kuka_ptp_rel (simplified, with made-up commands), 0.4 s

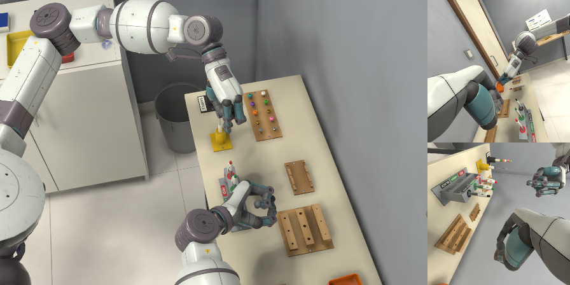R joints 130 50 -90 130 27 -62 8, 759 -76 1002, 84 -29 -46, 36 93 5, 0, tips 24 49 132, 28 66 135, 9 55 85. L joints 138 58 -88 98 -41 61 137, 722 158 1074, -3 -35 -94, -20 92 -33, 0, tips 30 -55 100, 26 -60 153, 8 -54 93. Torso joints 280. Base. Camera 416 -693 2241, 17 56 -81, 94 -34 -3

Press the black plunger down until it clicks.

R: GRIP(0.1)
L: PTP_REL {A1 0.07, A2 0.15, A3 0.15, A4 -0.24, A5 0.13, A6 0.42, A7 -0.13}
L: SET_index({index_x 0.0, index_y -0.6, index_z -0.4})
